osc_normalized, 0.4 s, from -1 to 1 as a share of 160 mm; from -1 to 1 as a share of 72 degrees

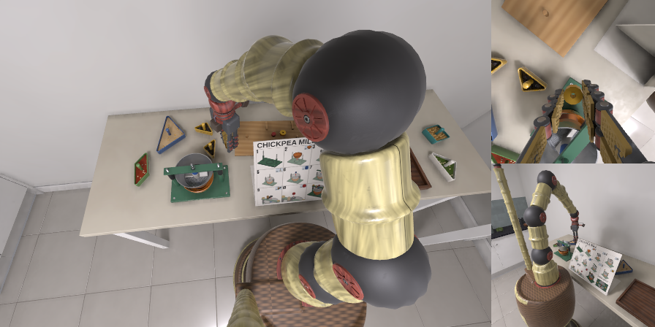R 481 232 192, 1 -1 -100, -77 -64 0, 28. Camera 40 191 871, 46 -3 -89, -5 -100 0

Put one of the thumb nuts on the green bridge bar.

[-0.263, 0.112, 0.107, 0.003, -0.002, 0.425, 0.99]
